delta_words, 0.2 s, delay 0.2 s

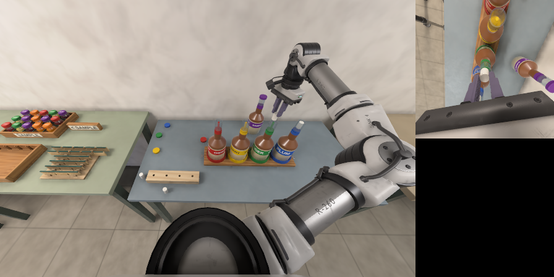R 305 373 493, -1 100 0, -41 0 91, 20. Base. Head 0 48. Camera 1463, 0 74 67, 100 0 0

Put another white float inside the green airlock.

R right 8 down 5 away 5 tipaway 0 close 3 B500500500 E500500
